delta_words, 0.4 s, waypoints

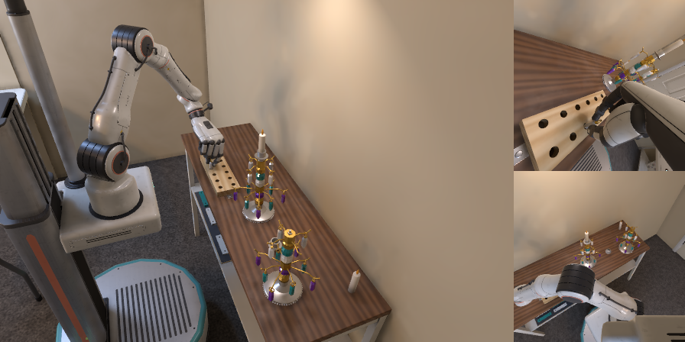R -174 875 1213, -12 97 -21, 77 -4 -63, 0, tips 29 51 177, 31 83 178, 7 57 91, -14 54 84, -30 53 77. Base. Camera 945, 2 60 80, 100 -3 0

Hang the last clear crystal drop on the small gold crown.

R right 6 up 37 near 16 cw 2t500503499i500496499m500500500r500500499l501500500 B500500500
